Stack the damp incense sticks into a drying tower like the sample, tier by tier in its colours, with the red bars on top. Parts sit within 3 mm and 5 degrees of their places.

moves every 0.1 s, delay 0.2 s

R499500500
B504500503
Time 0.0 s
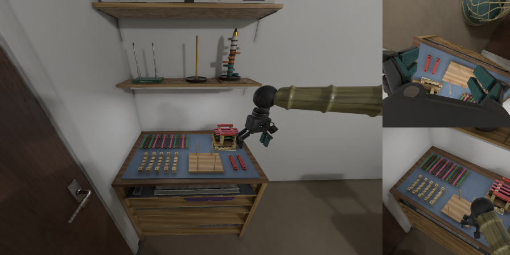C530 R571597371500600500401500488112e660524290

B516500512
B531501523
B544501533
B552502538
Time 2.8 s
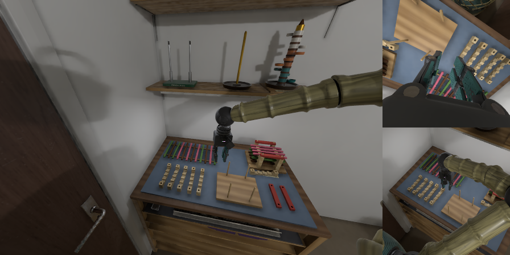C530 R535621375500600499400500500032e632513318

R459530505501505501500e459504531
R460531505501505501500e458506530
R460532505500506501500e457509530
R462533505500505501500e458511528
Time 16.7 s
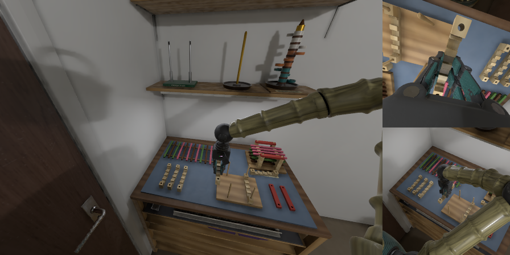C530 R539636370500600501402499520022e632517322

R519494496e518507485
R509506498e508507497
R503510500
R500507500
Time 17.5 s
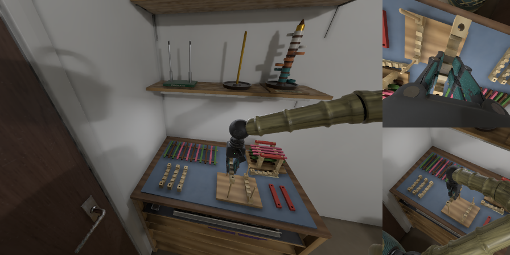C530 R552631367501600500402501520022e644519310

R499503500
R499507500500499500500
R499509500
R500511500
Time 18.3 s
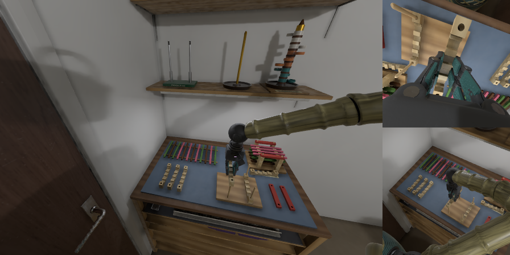C530 R552637367500600500402500519022e643521313

R500539500e492513518
R499533500e493513516
R500524499
R500517499
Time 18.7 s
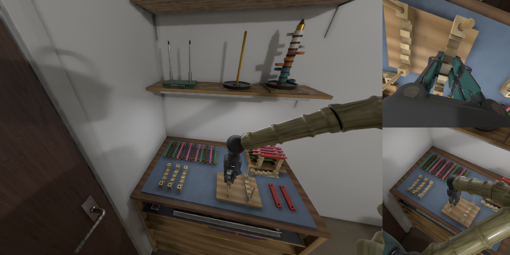C530 R552653367500600500402500519022e640527321

R500510500
R499506500
hold
hold
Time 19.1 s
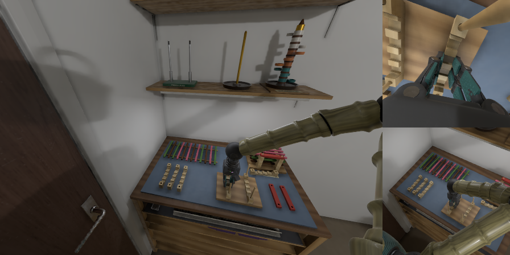C530 R552662367500600500402500519022e638530325

hold
R500500500
R500500500500500500510
R499500500500500500507
hold
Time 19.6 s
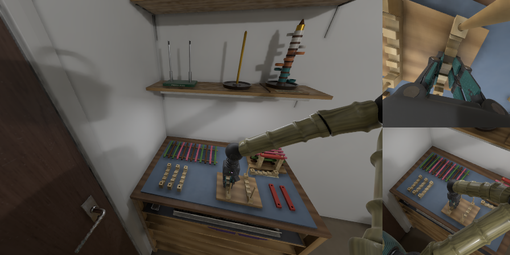C530 R552662367500600500402500519022e638530325

hold
hold
hold
R500490499
R500478499e507492489
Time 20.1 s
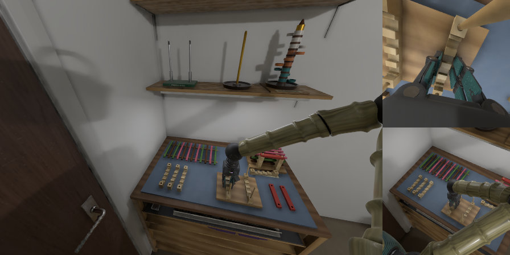C530 R552662367500600500402500519029e638530325

R499464500e509488483
R495458502500500500493e506484483
R482466514e489486501
R469480526
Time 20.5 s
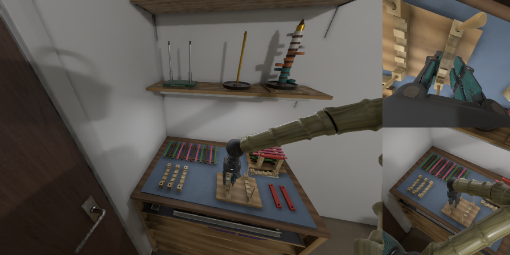C530 R552654367500600500402500519029e640527321

R462492533
R460496534e460496531
R461497533e462501530
R461498533e462504529
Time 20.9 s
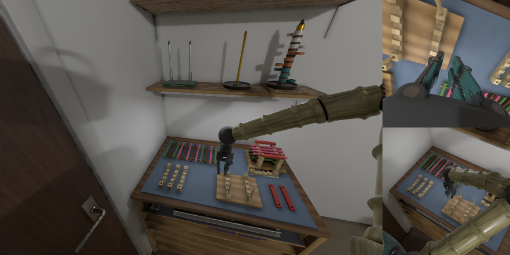C530 R541644376500600500402500519022e631522326

R461499534e462504527
R460500534e462505525
R460500534e461507524
R461501534e461510523
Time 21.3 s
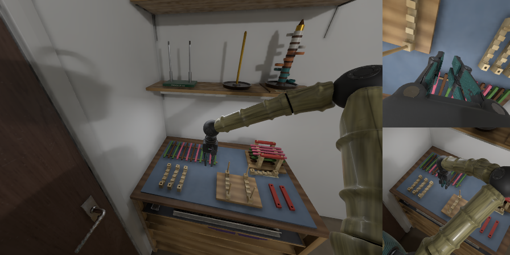C530 R524643391501600499402501519022e613523339

R462502534e462512522
R461502534e461513521
R461503534e461514519
R462504534e460516518
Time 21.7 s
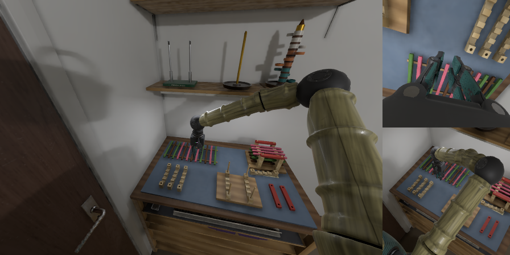C530 R507644405500600499402501519022e596527349

R462504533e460517517
R461504534e459519516
R462505534e458520514
R462506534e457523513
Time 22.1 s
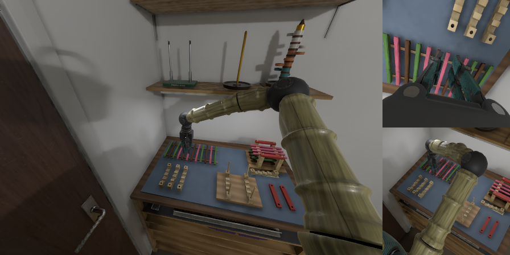C530 R490645419500600499402500519022e578534357

R462507533e456526512
R463509533e455528510
R467511529501499500500e459529508
R474513523
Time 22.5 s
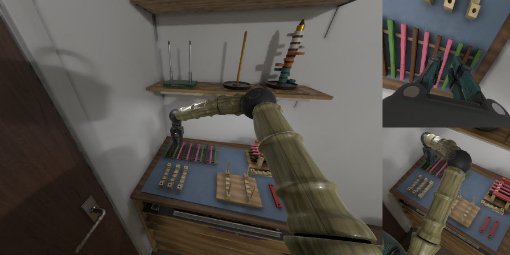C530 R473648433500600499402500519022e560544363

R486515514
R495514506
R501511502
R501507501
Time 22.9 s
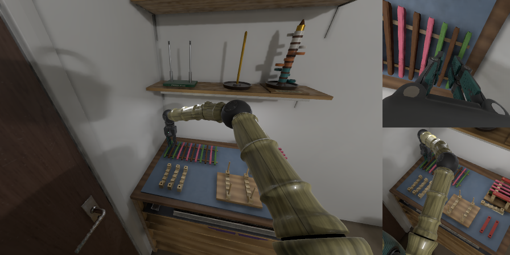C530 R461653443500600499402500518022e545555365

R501503500
hold
hold
hold
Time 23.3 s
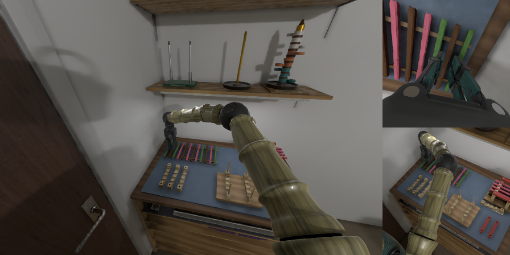C530 R461657443500600500402500518022e544557365

R499505505
R498510510
R499515511
R500518509
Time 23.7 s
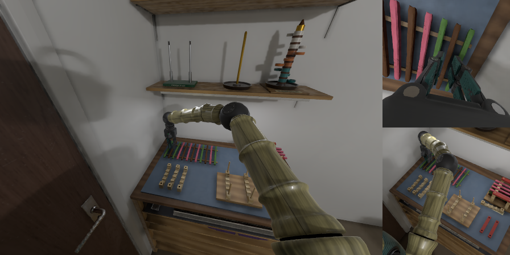C530 R461657444500600500402500518022e543558366

R501516505
R501511502
R500508500
R500505500
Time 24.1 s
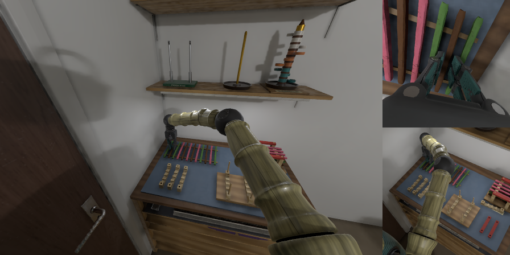C530 R461664448500600500402500518022e540564366

R500502500
hold
R500499499500500500490
hold
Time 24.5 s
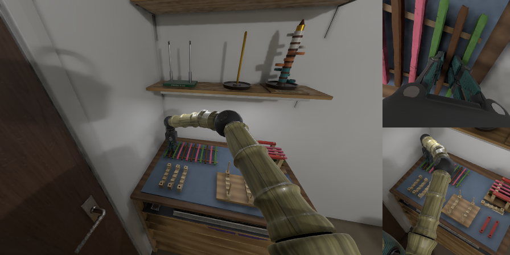C530 R461667448500600500402500518022e539565366

R499500500
hold
hold
hold
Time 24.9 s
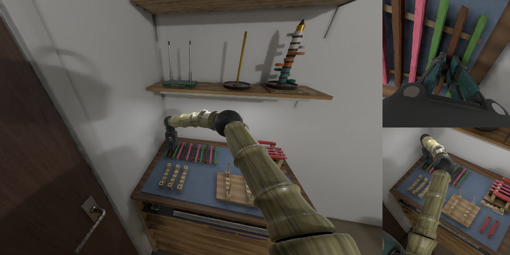C530 R461667448500600500402500518013e539565366

R501490499e505496500
R503479498500499500500e511487498
R510464494500495500500e519474497
R518457487500490500500e529465496
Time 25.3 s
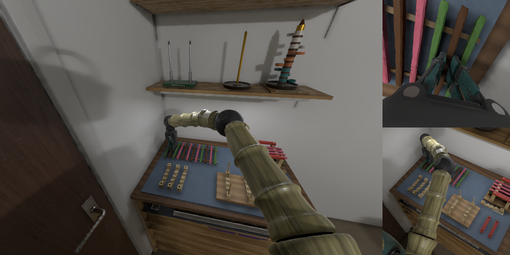C530 R461664448500600500402500518013e540565366

R526456481500486500500e539461494
R532462477500483500500e546464492
R537468474499482500500e551469490
R540473471499482500500e553473488
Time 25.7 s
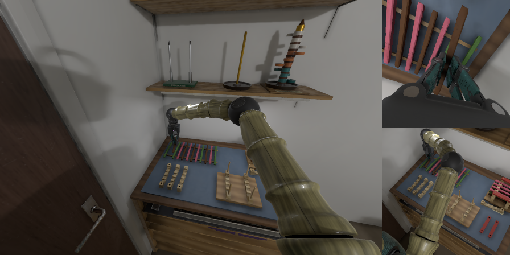C530 R470647442500600501400500502013e552551365

R542478470499482500500
R543480470499481500500
R544483469499481500500e552484483
R544487468499482499500e552489482
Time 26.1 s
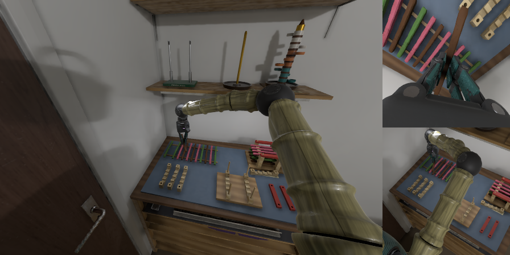C530 R487636430500600501403500475013e574538360

R545489468498482499500e552492480
R545490468498481499500e551493477
R545491467499481500500e551496475
R545492468499481500500e551499474
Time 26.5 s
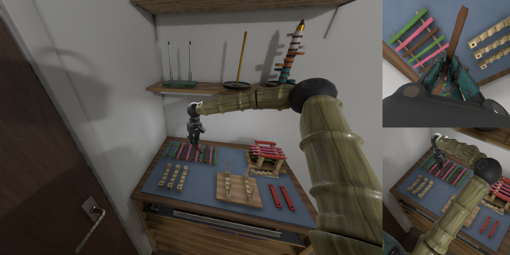C530 R506630417500600501413500450013e597532351

R546494468499481499500e550500472
R546496468499482499500e548503471
R546497467499482499500e548506469
R546497467499481500500e548508466
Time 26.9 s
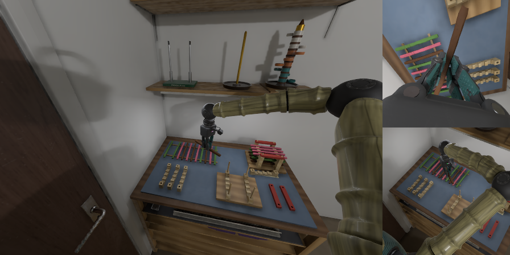C530 R526627404500600501431501428013e619531340

R546498467499481500500e546511465
R546500467499482499500e545514463
R545501468499482499500e543517462
R543502468499482499500e541519461
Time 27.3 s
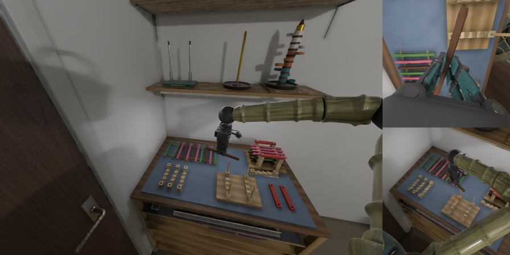C530 R546625391499600501453501412013e640534326

R538503472499484500500e534519465
R531506477499487500500e527518471
R518509487499492499500e516513484
R508511494
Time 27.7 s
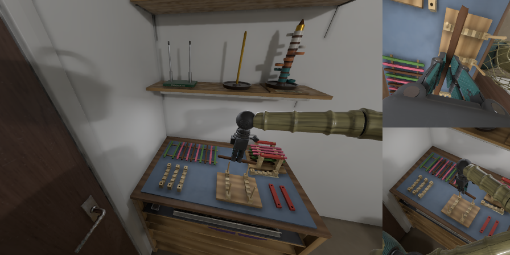C530 R563626379499600501475501403013e657542310

R502510499
R500507500
hold
hold
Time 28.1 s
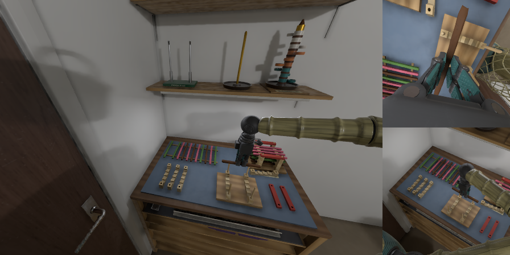C530 R567630376500600500480500402013e662546305

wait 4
R498499500
hold
hold
hold
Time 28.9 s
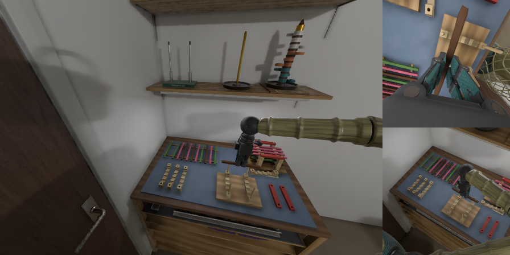C530 R567631376500600500480500402013e662546306

R501510498500499500500
R501521498
R500535498
R500544500e498515510
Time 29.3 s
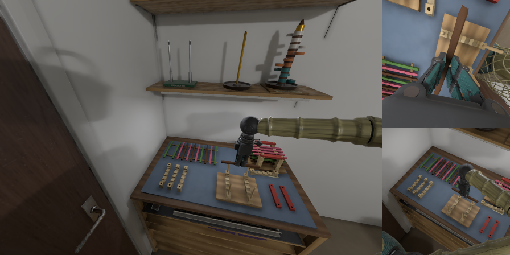C530 R567632376500600500480500402013e662547306

R500545500e497515511
R500539500e497513510
R499528499
R499519499
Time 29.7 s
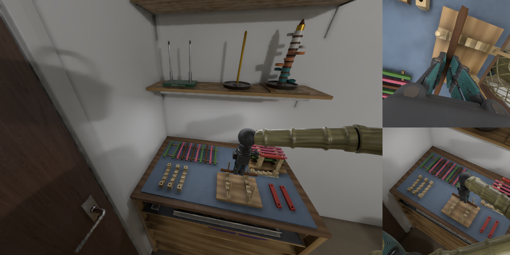C530 R567649375500600499481500402013e660551310

R499511500
R500507500
hold
hold
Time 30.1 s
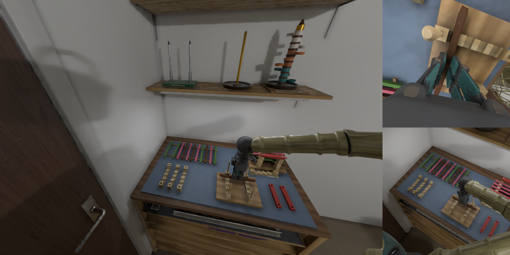C530 R567659376500600500481500402013e659554313

R499499499
hold
R499499500500500500504
hold
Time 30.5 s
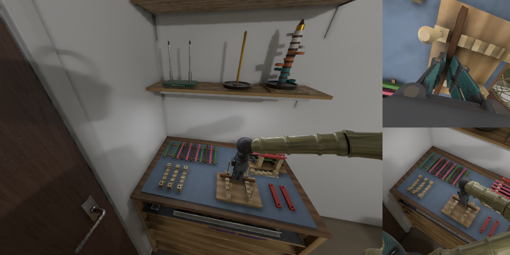C530 R567660375500600500481500402013e659554313

hold
hold
R500490499
R500479499
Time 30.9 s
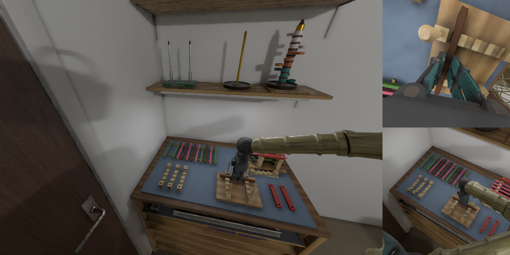C530 R567660375500600500481500402017e659554313

R499465499500502500500e505493490
R498454499500505500504
R497450501500511500500
R493452505500516500500
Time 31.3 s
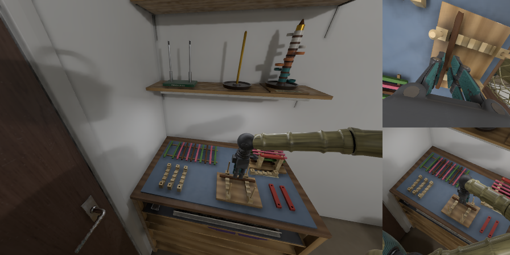C530 R567651375500600500480500402017e661552310

R481463514499518499500e484479513
R469475524499519499500
R461487531500519500500
R459494532500519500500
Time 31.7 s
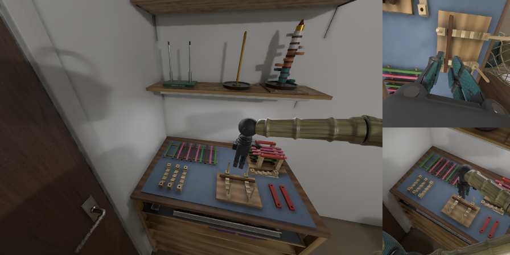C530 R563632378499600500460500408021e658544310

R459498530500519500500e459486537
R460501531501519500500e460491535
R460505532501519500500e459493533
R459506532501519501500e458494531
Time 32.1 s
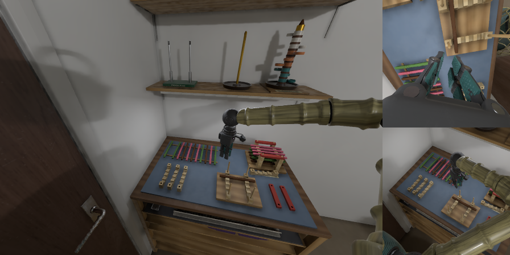C530 R546628391500600499435500424021e641535325

R460507531501519501500e457497530
R460508531501519500500e456499529
R460510531501519500500e455502528
R461512531501519500500e455504526
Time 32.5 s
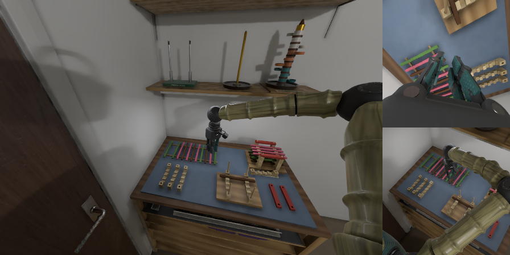C530 R529630404500600500417500445021e623533339

R461513531501520500500e455506524
R462514531501519500500
R462516531501519501500
R462518530501519501500
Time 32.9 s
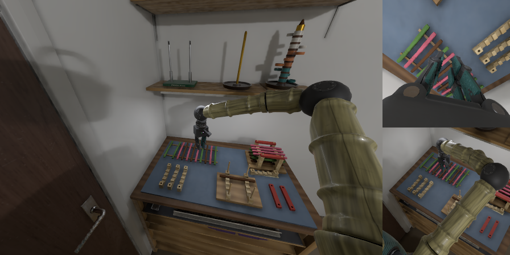C530 R512635417501600499404500471021e602534350

R463521529501519500500e454518519
R465523528501519500500e457521517
R472526524501517500500e463522514
R480525517502513500500e472519510
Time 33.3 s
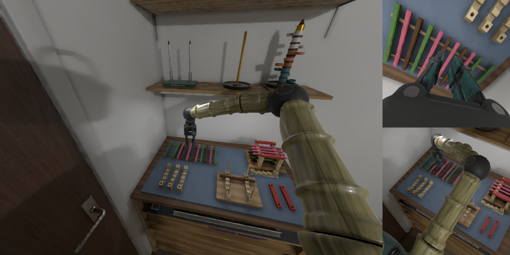C530 R495643430500600499400500499021e582540359

R489522509502508500500
R497517503
R501512501
R501508500
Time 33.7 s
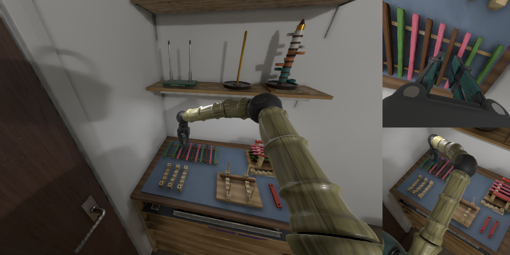C530 R485653437501600500402501519021e569548363

hold
hold
hold
hold
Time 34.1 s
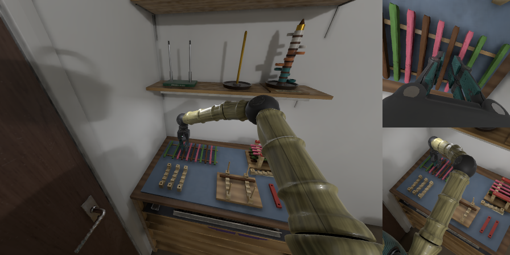C530 R485657438500600500402500520021e568549364

hold
R501500500
hold
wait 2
R500504506
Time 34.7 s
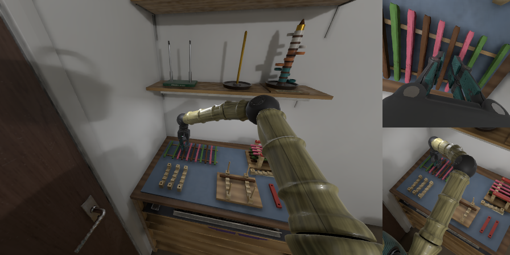C530 R486656438500600501402500519021e569549364

R500509511
R501515513
R501517512
R501516507e497515504
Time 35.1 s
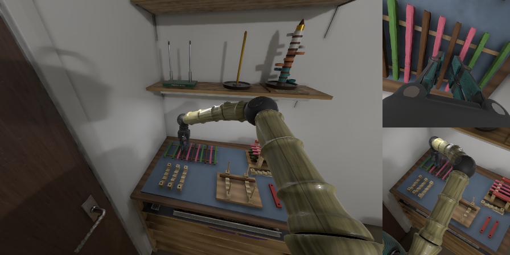C530 R486658440500600500402500519021e567551365

R501511502
R501508500
R500505500
R499502500
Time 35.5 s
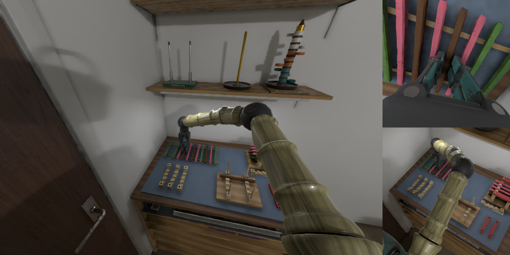C530 R486665443500600500402500519021e565558366

hold
R500500500500500500491
hold
hold
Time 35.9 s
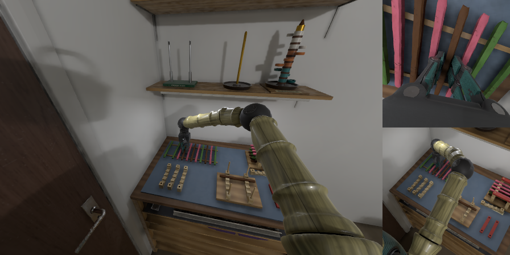C530 R486667443500600500402500519021e565558366

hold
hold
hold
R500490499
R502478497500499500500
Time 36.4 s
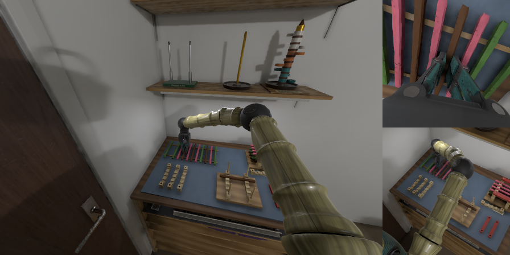C530 R486667443500600500402500519013e565558366

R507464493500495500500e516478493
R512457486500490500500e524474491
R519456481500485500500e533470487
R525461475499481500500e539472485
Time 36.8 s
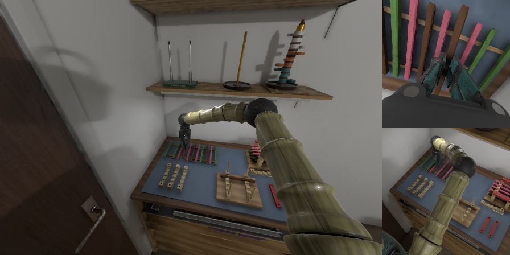C530 R489656441500600501401500515014e568553365

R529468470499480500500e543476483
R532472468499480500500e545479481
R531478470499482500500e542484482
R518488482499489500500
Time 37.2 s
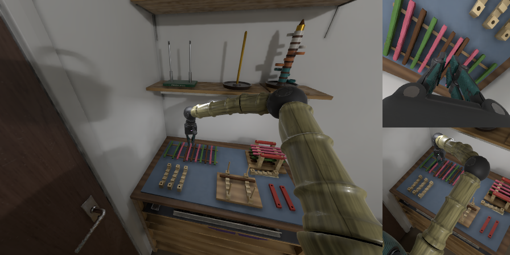C530 R500640431500600501401500488012e584540358

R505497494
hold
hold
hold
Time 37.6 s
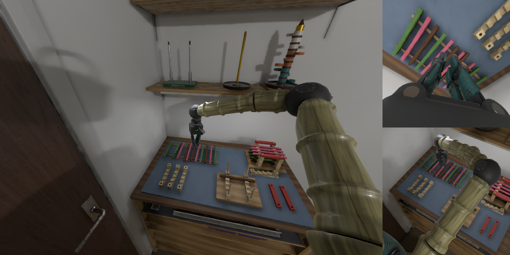C530 R506636425499600501403500474012e596536353

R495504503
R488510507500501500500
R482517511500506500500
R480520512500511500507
